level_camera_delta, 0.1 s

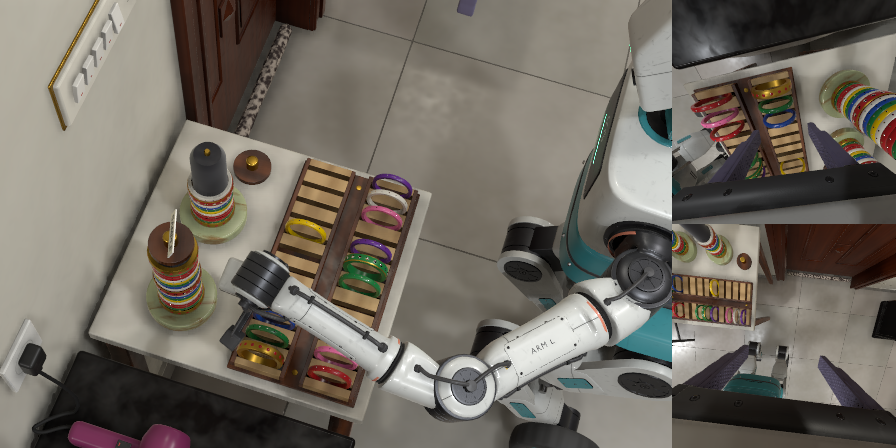R 284 1134 1013, 0 100 0, 33 0 94, 128. L -13 1430 595, 6 96 28, -93 -5 36, 87. Base. Camera 1531, 5 89 46, 100 -6 0

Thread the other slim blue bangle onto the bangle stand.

R500500500 L500503490503495495500 B500500500
